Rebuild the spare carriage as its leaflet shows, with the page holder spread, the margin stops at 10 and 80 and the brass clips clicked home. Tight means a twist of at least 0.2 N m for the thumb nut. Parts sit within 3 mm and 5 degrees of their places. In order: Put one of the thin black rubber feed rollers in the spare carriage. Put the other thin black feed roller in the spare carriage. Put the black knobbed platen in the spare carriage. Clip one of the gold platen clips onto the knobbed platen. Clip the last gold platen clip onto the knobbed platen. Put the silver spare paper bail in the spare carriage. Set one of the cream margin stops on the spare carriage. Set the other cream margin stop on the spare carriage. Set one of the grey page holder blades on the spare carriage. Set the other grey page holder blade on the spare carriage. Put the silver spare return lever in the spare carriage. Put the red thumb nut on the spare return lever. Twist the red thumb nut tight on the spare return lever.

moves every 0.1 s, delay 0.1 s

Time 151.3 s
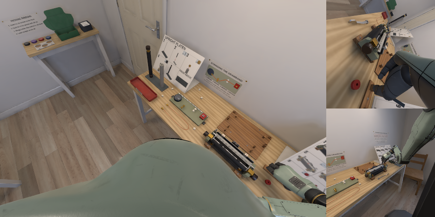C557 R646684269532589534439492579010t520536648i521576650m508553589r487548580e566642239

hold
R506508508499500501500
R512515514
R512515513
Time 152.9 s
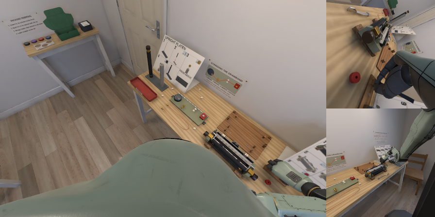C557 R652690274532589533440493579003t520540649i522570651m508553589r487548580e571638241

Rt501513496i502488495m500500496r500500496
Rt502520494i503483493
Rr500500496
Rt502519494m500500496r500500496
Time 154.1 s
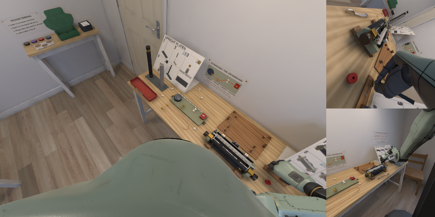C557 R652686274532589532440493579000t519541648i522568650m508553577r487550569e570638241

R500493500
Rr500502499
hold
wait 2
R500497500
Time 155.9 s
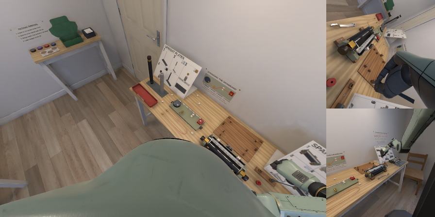C557 R652682274532589532440493579001t520542648i522569650m508554576r487552568e571638241

R500480500e500480500
R500481500e500480500
R500480500e500480500
R500480500e500480500
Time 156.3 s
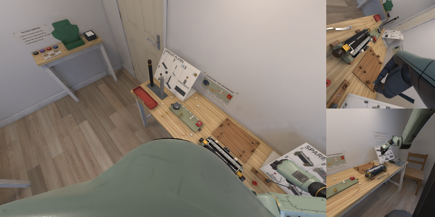C557 R652682274532589532440493579001t520542648i522569650m508554576r487552568e571638241

R500481500e500480500
R500481500e499481500
R500480500e499481500
R499480500e499481500
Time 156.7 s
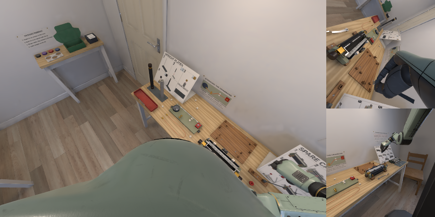C557 R652682274532589532440493579001t520542648i522569650m508554576r487552568e571638241

R499481500e499481500
R500483500e500481500
R500487500e500481500
R500492501e499487501
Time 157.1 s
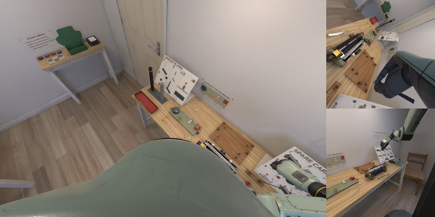C557 R652684274532589533439493579001t520542648i522569650m508554576r487552568e571638241

hold
R500500500
hold
hold
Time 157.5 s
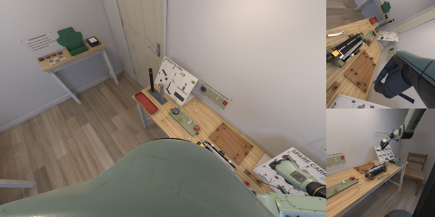C557 R652684275532589532440493579001t520542648i522569650m508554576r487552568e571638241

R494503504500511500500
R488508509500521500500
R484510512500525499500
R484510513500527499500t504518494
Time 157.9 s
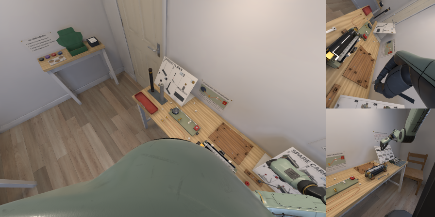C557 R648687277539589523462493592001t520542648i522569650m508554576r487552568e557648243

R484512514500529500500
R484512513500529500500
R485512513501529499500
R485512513501529498500
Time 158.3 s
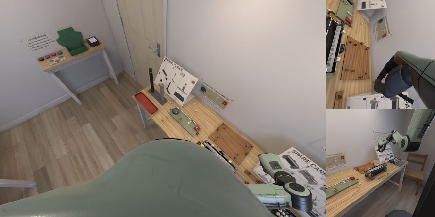C557 R642693282544590504506493600001t521542648i522569650m508554576r487552568e535659248

R485511513500528499500
R486511513500527499500
R488511512500525499500
R489511511500523499500
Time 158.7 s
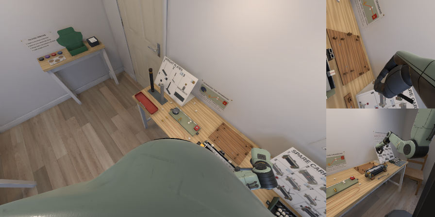C557 R636698287542589485546493588001t521542648i522569650m508554576r487552568e519663250

R489510510499523499500
R489509510499522500500
R490508510500521500500
R491509510500521499500
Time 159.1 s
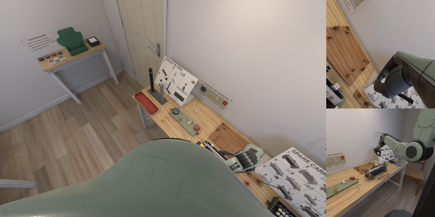C557 R631702291535589471573493568001t521542648i522569650m508554576r487552568e513664251

R491509510500521499500
R490509510500522500500
R490509511500523500500
R490510511499525500500
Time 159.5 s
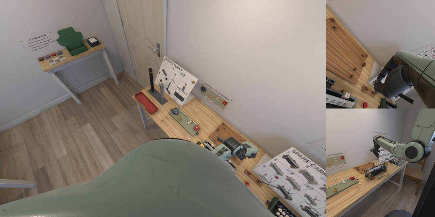C557 R626706295524589461592492539001t521542648i522569650m508554576r487552568e514663255

R489511511499527500500
R489511512500528500500
R488511512500528500500
R488512511500529501500
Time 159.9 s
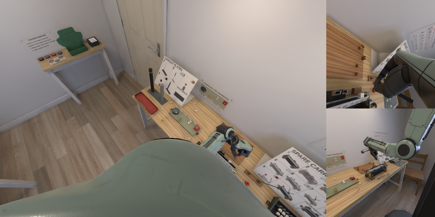C557 R621710299509589455600492503001t521542648i522569650m508554576r487552568e520662261

R488512511500529501500
R488511511500529501500
R488512511500529501500
R488512510500529501500
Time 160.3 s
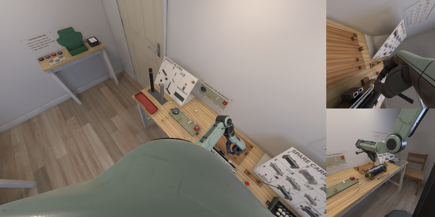C557 R614716304487589457589491455001t521542648i522569650m508554576r487552568e533654278

R489511509500528501500
R490510509501526501500t501518494
R490509508501523501500
R493505504500515501500
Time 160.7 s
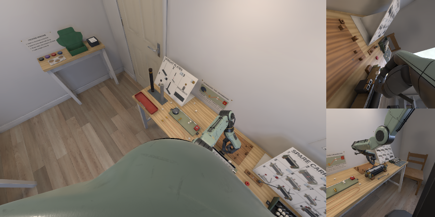C557 R609721308471589465564491424001t520542648i522569650m508554576r487552568e545644291

R498501501500506501500
hold
R500500500501500501500
hold
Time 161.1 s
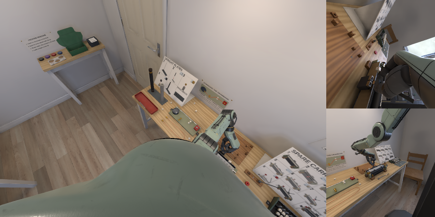C557 R608722309468589467560492420001t520542648i522569650m508554576r487552568e548642292

hold
R500504501501499500500
R499509500502499500500
R498511500
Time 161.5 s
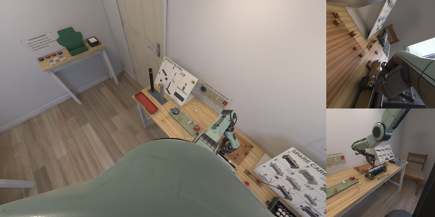C557 R608723309469589468561493421001t520542648i522569650m508554576r487552568e547642292

R499510500
R500507500
hold
hold
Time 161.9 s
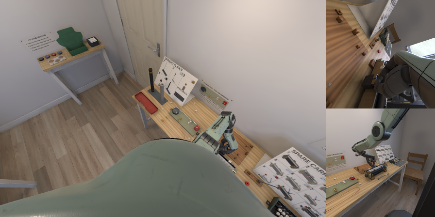C557 R608727309468589468561494421001t520542648i522569650m508554576r487552568e548641293

hold
Rt502511497i502489497
Rt500502500i500498500
Rt500499500i500501500
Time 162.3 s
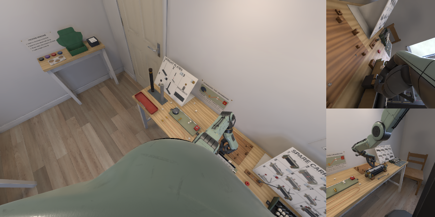C557 R608727309469590469561494421002t520541648i522569651m508554576r487552568e548641293

hold
Rt500500499i500501499
Rt500499500i500501500
Rt500496500i499504500
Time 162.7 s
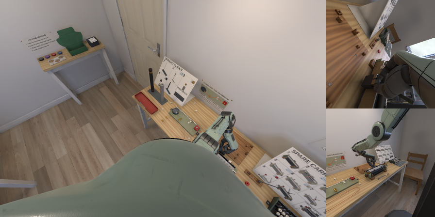C557 R608727309469590469561494421004t520539648i522571650m508554576r487552568e548641293

Rt500496500i499505500
hold
Rt500500499i499504500
Rt500501500i500501500
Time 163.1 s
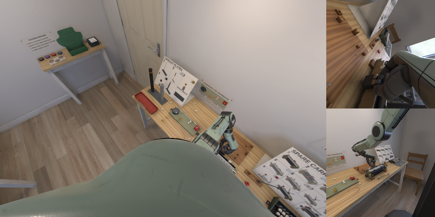C557 R608727309469590469561494421010t520536648i521575650m508554576r487552568e548641293

hold
Ri500499500
hold
Ri500498500
R503498503
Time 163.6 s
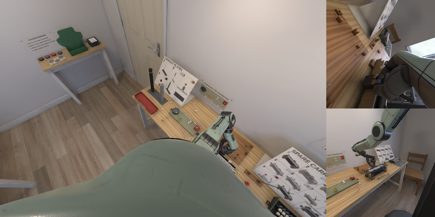C557 R608727309469590469561494421009t520537648i521575650m508554576r487552568e548641293

R511493509
R521491511500496500500i500501500m500500502r500498504
R531495503501487500500m500499508r500497507
R537500493501480499500i500502500m500499506r500497508
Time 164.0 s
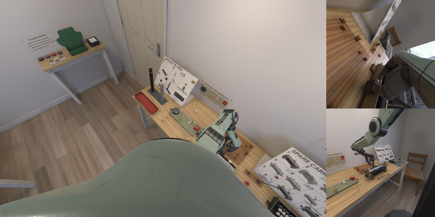C557 R617724311471590466568494427009t520537648i521575650m508553578r487550571e554635296

R541503488501476499500m500497506r500499507
R544503488502474498500m499500506r500500505
R548504488502474498500m499500506
R548505488501474498500r500500502
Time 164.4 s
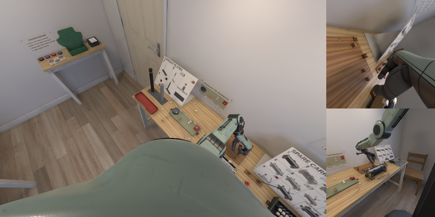C557 R634725307484590460588495453009t520537648i521577650m508552586r487549578e554639291

R544505485502473498500t500499500m500500503
R536505478502473498500
R525505469502474498500
R515504464503475499500
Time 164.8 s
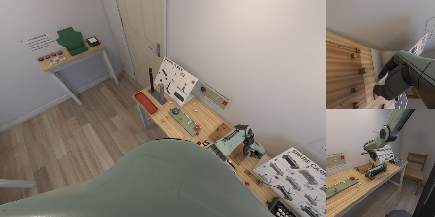C557 R654728297503591459600495495010t520536648i521577650m508552590r487549580e552647276

R508503462502477499500
R505503463502480498500
R504504466502482499500
R504503470501484499500
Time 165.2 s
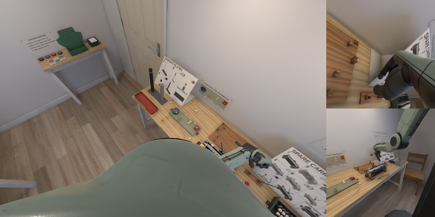C557 R657729282515592465596495527010t520536648i521577650m508552590r487549580e542655261

R505502474501486499500
R505502475501486500500
R505502476501486500500
R506503476501487500500
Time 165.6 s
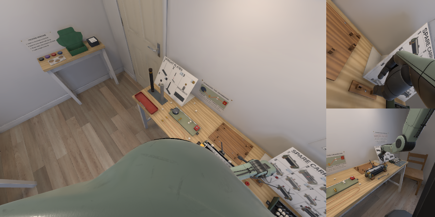C557 R660730271523593470588494547010t520536648i521577650m508552590r487549580e540657254

R506503477501487500500
R505501483501489500500
R503499492
hold
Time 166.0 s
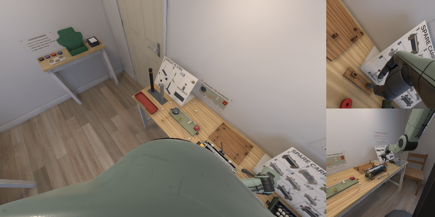C557 R662731264527593475580493559010t520536648i521577650m508552590r487549580e542656250

hold
hold
hold
R501512498500499501500
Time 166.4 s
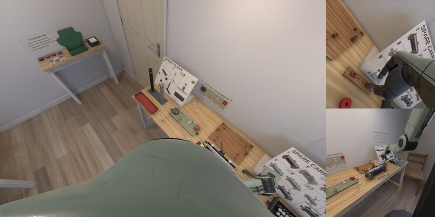C557 R662731264527593475580493559010t520536648i521577650m508552590r487549580e542656250

R502522496
R503522496
R503516498
R501508499
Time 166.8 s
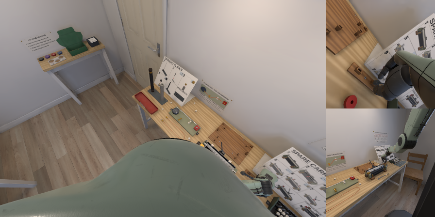C557 R663740262526593475580494560010t520536648i521577650m508552590r487549580e547654250

hold
hold
Rt500501500i500498500
Rt500504500i500495500
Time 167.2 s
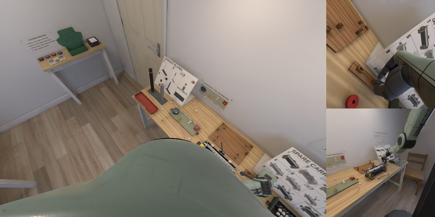C557 R663740262526593475580494560010t520536648i521576650m508552590r487549580e548654250

hold
Rt500504500i500495500
Rt500504500i501495500
Ri501495500
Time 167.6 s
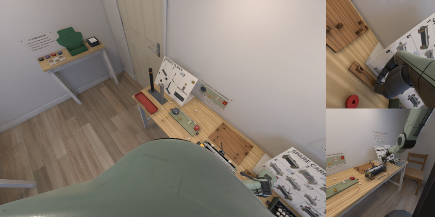C557 R663740262526593475580494560002t520540648i521570650m508552590r487549580e548654250

Rt500504500i501495500
Rt500503499i500496498
Rt501510497i502489496m500500497r500500497
Rt502517494i503483493m500500496
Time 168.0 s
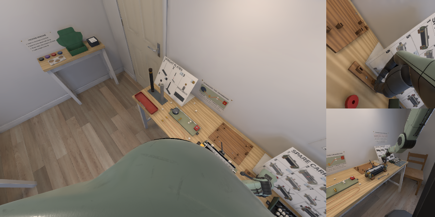C557 R663740262526593475580494560000t520541649i522568650m508552589r487549579e548654250

Rt502518493i503482493r500500496
Rt502518494i503482493m500500496r500500497
Rm500500496r500500497
Rr500500497
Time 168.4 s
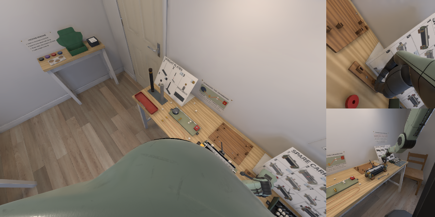C557 R663740262526593475580494560000t520543648i523568650m508552584r487549575e548654250

Rm500500496r500500497
R499499500m500500496r500501497
R499490500
R498483498500500501500m500500497r500501497
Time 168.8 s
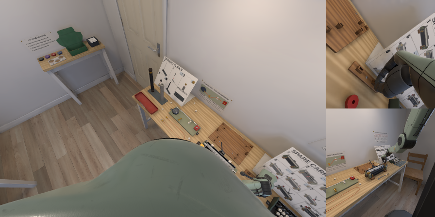C557 R663739262526593475580494560000t520543648i523568650m508552579r487550571e547654249

R493485492504499505500
R486492485508499509500m500501498r500501497
R483496481510500511500
R482499480511500512500
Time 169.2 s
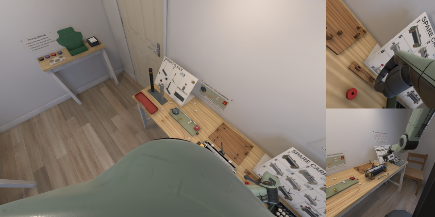C557 R659734258518597483580496560000t520543648i523568650m508553577r487551568e545655247

R483500480512499513500m500501499r500501499
R484500482511499512500
R490499489506500507500
R496500496502500503500
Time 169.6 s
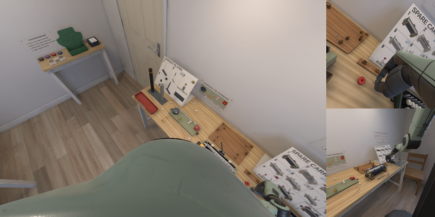C557 R650734251501600499579500561000t520543648i523568650m508554576r487552567e547654241

hold
hold
hold
B493500495
